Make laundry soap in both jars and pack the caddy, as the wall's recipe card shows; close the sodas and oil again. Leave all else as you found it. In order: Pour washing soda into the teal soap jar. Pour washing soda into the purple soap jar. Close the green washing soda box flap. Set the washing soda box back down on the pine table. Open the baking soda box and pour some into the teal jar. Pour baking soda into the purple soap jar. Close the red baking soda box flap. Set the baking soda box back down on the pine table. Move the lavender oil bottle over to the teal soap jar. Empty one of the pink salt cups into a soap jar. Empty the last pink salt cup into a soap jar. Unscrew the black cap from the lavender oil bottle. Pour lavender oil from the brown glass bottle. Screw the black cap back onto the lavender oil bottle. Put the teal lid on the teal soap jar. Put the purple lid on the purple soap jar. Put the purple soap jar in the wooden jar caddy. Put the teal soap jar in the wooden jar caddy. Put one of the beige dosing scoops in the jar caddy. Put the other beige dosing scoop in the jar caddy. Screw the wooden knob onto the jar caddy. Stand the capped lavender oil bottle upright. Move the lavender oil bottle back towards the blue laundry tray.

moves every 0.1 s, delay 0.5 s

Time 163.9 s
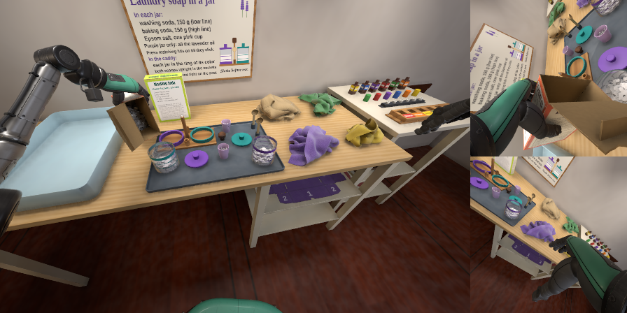C544 R603550307500600500480500598096t515488623i521606624m504606625r487607622l472604602e624557222 L414568383475590536425505434055t515495624i521426626m505425626r488425622l472412610e395560275 E503537

L507493492508500508500
L504495496
hold
L500498499
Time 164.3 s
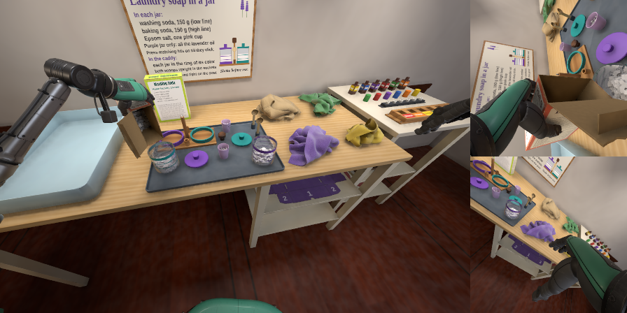C544 R603550307500600500480500598096t515488623i521606624m504606625r487607622l472604602e624557222 L419567378460576551424503436055t515495624i521425626m504425626r488425622l472412610e390563267 E503537

hold
Lt495468495
hold
hold
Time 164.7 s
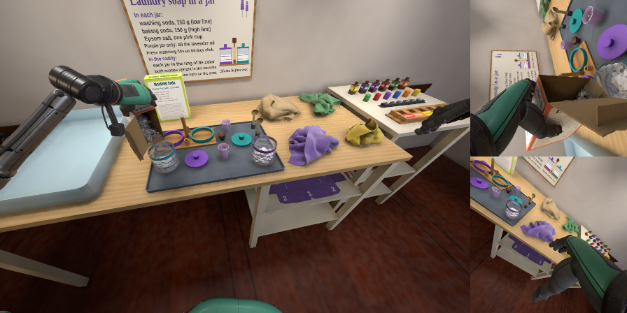C544 R603550307500600500480500598096t515488623i521606624m504606625r487607622l472604602e624557222 L421565376454568557423502436055t516495624i521425626m504425626r488425622l472412610e389563265 E503537

L500497499
hold
hold
hold
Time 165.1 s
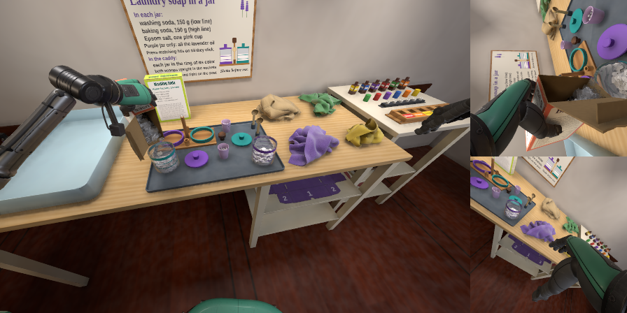C544 R603550307500600500480500598096t515488623i521606624m504606625r487607622l472604602e624557222 L421565376454568557423502436055t516495624i521425626m504425626r488425622l472412610e389563265 E503537

Lt494468495m501510496
hold
hold
hold
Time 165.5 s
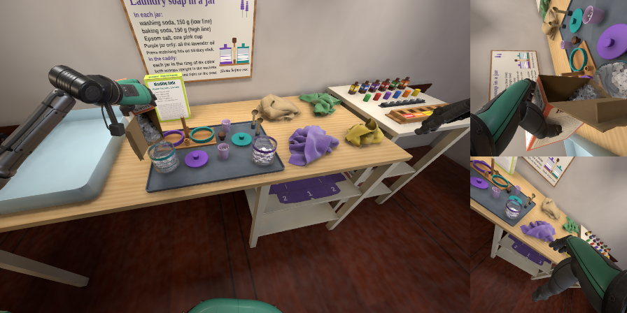C544 R603550307500600500480500598096t515488623i521606624m504606625r487607622l472604602e624557222 L421565376454568557423502436055t516495624i521425626m504425626r488425622l472412610e388563265 E503537

hold
hold
hold
hold
